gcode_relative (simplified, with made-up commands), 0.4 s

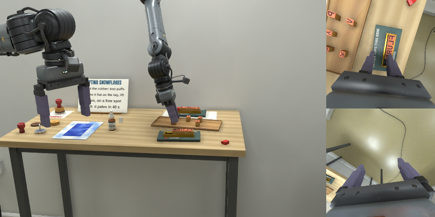R 459 -67 267, 1 1 -100, 16 -99 -1, 94. L 177 469 78, 19 21 -96, 73 -68 0, 36. Base. Camera 1224 -326 507, -78 55 -28, 58 81 -3

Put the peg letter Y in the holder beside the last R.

T2 G91 G1 X-46.3 Y79.0 Z-2.9 A-5.9 B6.4 C-4.9 S35.9
